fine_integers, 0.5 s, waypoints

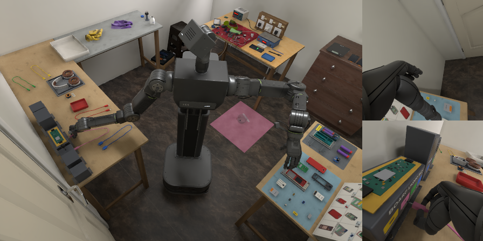R 155 -793 25, 30 -30 -91, -71 -71 0, 2, tips 16 28 90, 15 47 92, 6 38 53, -8 36 47, -18 35 43. L 393 410 344, 0 0 -100, -100 0 0, 81, tips 13 10 103, 18 -89 104, 3 -90 105, -11 -90 102, -24 -88 86. Base. Camera 898 -75 1213, -62 -1 -79, -6 100 4
15520,-79269,2515,26918,-11093,5984,177,1580,2827,9001,1542,4715,9163,575,3813,5294,-845,3574,4689,-1817,3503,4284,39280,40984,34388,22176,-22233,-18,8060,1260,1035,10330,1775,-8904,10425,337,-8954,10525,-1056,-9012,10210,-2368,-8787,8574,0,0,0

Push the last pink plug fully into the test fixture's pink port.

16229,-79787,2588,26931,-11070,5989,0,1621,3539,8684,1642,4025,8751,575,3820,5296,-888,3520,4734,-1767,3423,4351,39261,41014,34381,22173,-22228,-28,8060,1260,1035,10330,1775,-8904,10425,337,-8954,10525,-1056,-9012,10210,-2368,-8787,8574,6,-2,1
